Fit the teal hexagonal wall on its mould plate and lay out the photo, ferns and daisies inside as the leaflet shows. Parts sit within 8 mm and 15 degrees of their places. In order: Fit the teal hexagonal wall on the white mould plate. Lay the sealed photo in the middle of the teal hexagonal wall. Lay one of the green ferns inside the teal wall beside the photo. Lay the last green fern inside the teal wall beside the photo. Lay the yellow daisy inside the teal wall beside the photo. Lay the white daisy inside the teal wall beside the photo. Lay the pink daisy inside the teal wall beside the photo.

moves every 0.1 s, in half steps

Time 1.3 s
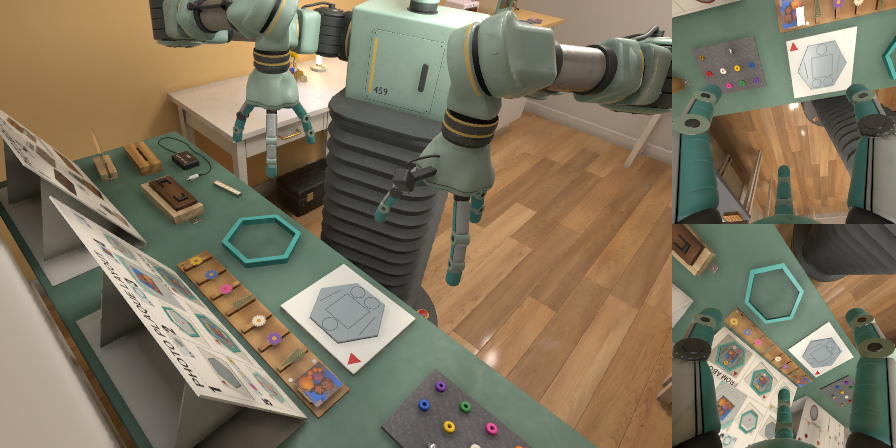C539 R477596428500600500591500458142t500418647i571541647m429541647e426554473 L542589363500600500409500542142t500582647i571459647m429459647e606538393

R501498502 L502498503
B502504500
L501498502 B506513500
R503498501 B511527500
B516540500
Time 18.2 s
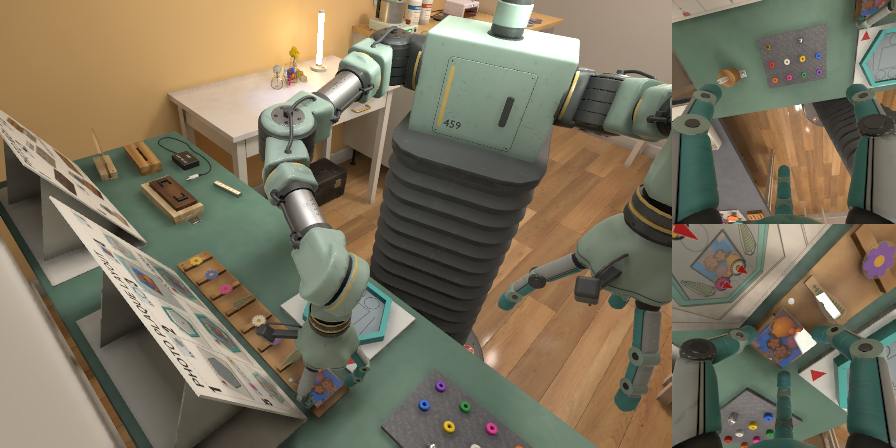C539 R506654344500600500549500587070t500457647i538522646m463521646e485580411 L577589325500600500409500542142t500582647i571459647m429459647e640538355

hold
hold
R501496504
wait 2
Rt500509500i493496500m507496500
Rt500502500i498499500m502499500
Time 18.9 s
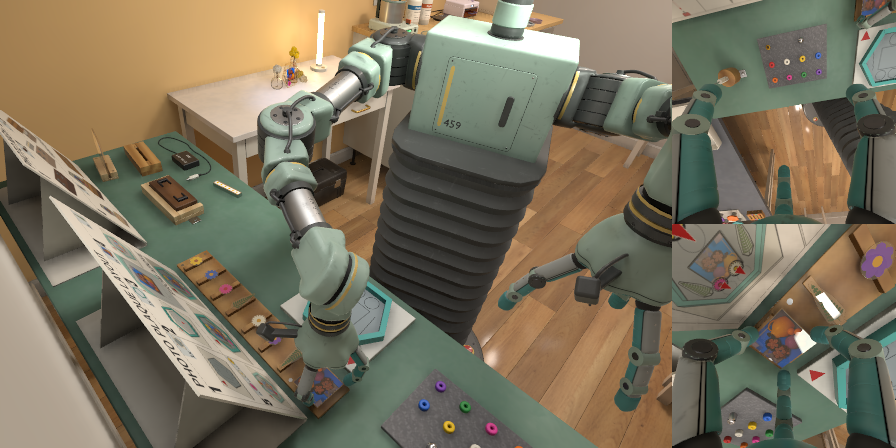C539 R506654344500600500549500587063t500461647i535520646m465520647e485580411 L577589325500600500409500542142t500582647i571459647m429459647e640538355

Rt500505499i493496499m507496499
Rt500506500i496498500m504498500
Rt500505500m504498500
Rt500504500i501501500m499500500
Rt500502499i496498499m504498499
Rt500505498i492495498m508495498
Rt500508498i489493497m512493497
Rt500508498
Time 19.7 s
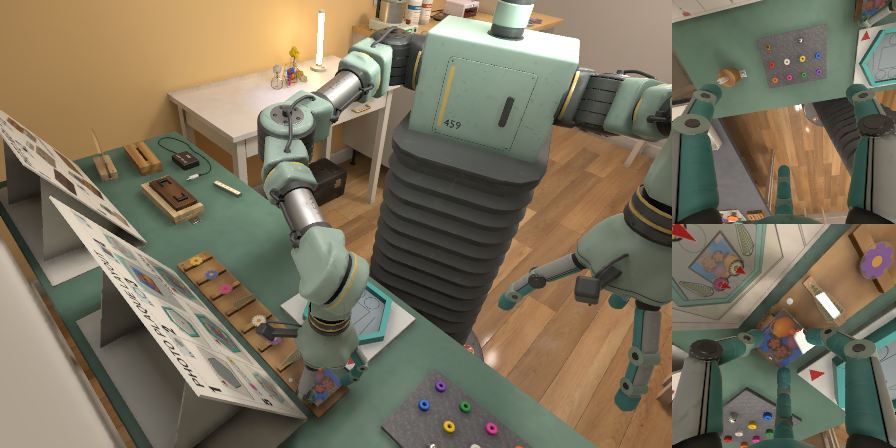C539 R506654344500600500549500587056t500465646i532518646m468518646e485580411 L577589325500600500409500542142t500582647i571459647m429459647e640538355

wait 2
R499492503
R499480503
R503462515500514500500
R508448533500536500500
R516450559500568500500
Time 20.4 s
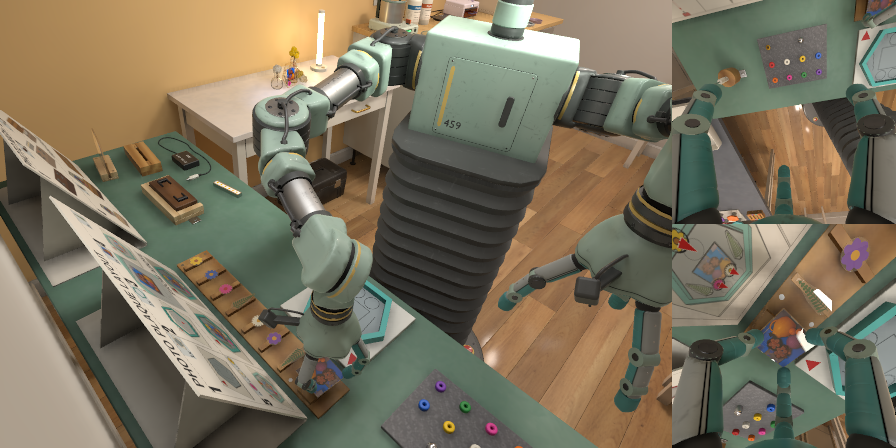C539 R507649347500600500558500581056t500465646i532518646m468518647e483577412 L577589325500600500409500542142t500582647i571459647m429459647e640538355

R524464583500596500500
R530484598500616500500
R530494605499624498500
R531498607501628497500
R531498607501630497500
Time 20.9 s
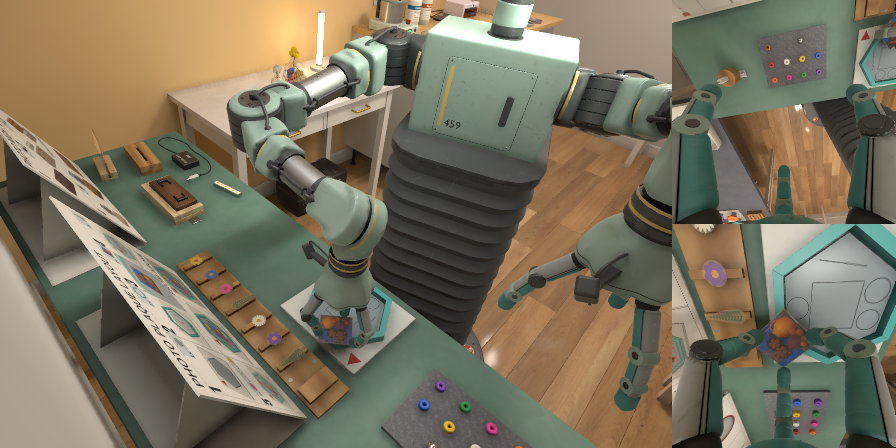C539 R513646366500600499599500514056t500465646i532518646m468518647e471579422 L576589325500600500409500542142t500582647i571459647m429459647e640538355

R529502601502622499500
R526508589502610499500
R520518569500582500500
R513530544500552500500
R506536523500526500500
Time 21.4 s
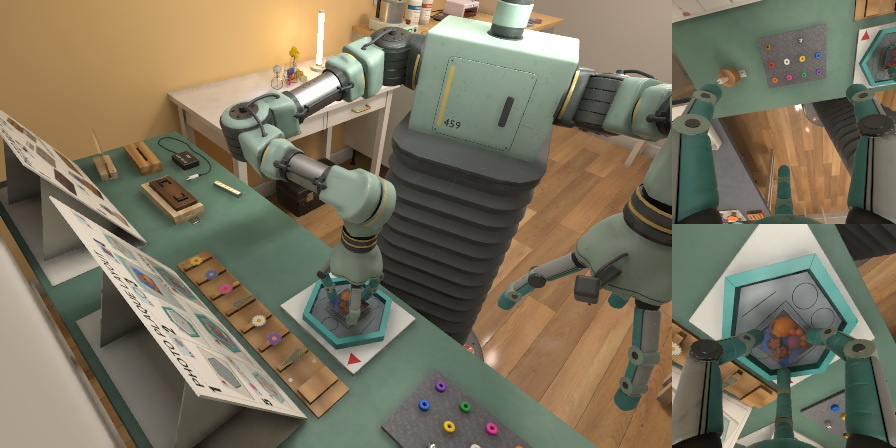C539 R517649381500600499588500453056t500465646i532518646m468518647e466588429 L576589325500600500409500542142t500582647i571459647m429459647e640538355

R503534508502510499500
R502524503
R501512502
hold
hold
hold
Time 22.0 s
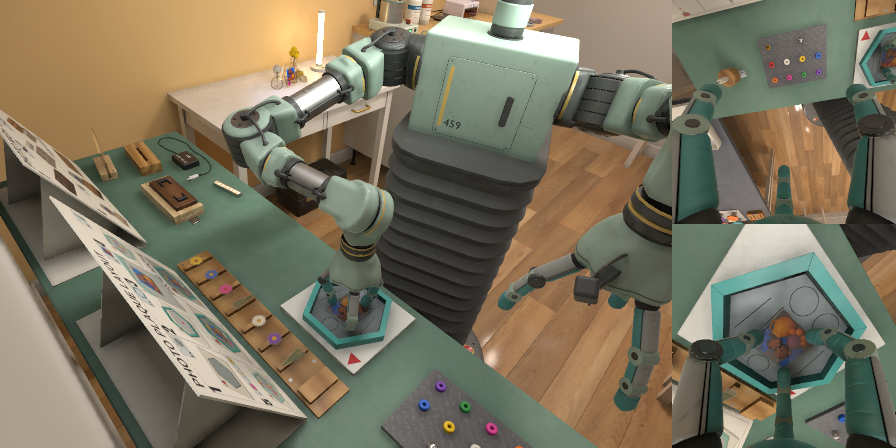C539 R518654381500600500587500451056t500465646i532518646m468518647e467592430 L576589325500600500409500542142t500582647i571459647m429459647e640538355

Rt500507498i490495497m510494497
Rt500502499i495498499m505497499
Rt500496500i501501500m499501500
Rt500495500i503502500m497502500
Rt500494500i504503500
Rt500497500i503502500
hold
